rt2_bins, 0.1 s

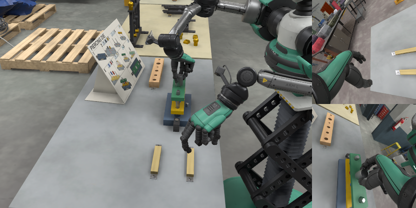R 452 -116 165, 0 -2 -100, -72 -69 1, 24, tips 13 24 124, 24 63 125, 6 63 125, -10 41 57, -22 42 52. L 500 396 215, 0 0 -100, -98 -20 0, 67, tips 15 -6 124, 24 -88 126, 7 -87 126, -10 -41 66, -21 -39 60. Base. Camera 733 1115 782, -13 -85 -51, -99 14 0

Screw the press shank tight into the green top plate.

0 128 128 128 128 127 89 232 128 128 128 128 128 128 128 128 128 128 129 127 128 128 128 128 128 128 128 128 128 78 128 128 128 128 128 128 128 128 128 128 128 128 128 128 128 128 128 128
